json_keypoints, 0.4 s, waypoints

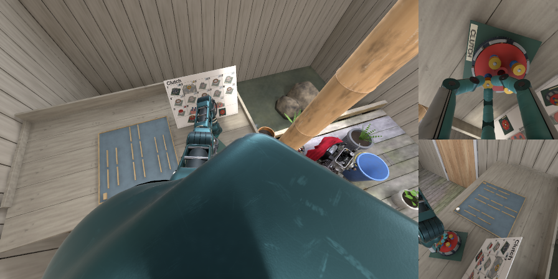R 303 -383 93, 0 -1 -100, 90 -44 0, 15, tips 0 -16 150, 13 7 150, -14 8 150. Base. Head -53 63. Camera 70 -51 885, 28 -36 -89, -79 -61 0
{"arm": {"points": [303.7, -382.0, 213.2, 287.8, -375.2, 93.2, 318.8, -390.4, 93.2], "thumb": [0.0, -16.2, 150.1], "index": [12.7, 7.3, 150.1], "middle": [-13.7, 7.9, 150.4]}, "base": [0.0, 0.0, 0.000], "head": [-0.918, 1.097]}

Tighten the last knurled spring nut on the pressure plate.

{"arm": {"points": [302.1, -382.0, 213.9, 293.3, -377.2, 93.9, 311.2, -387.4, 93.9], "thumb": [0.0, -0.4, 141.8], "index": [-6.9, -4.3, 136.7], "middle": [8.0, -5.9, 135.4]}, "head": [-0.916, 1.097]}
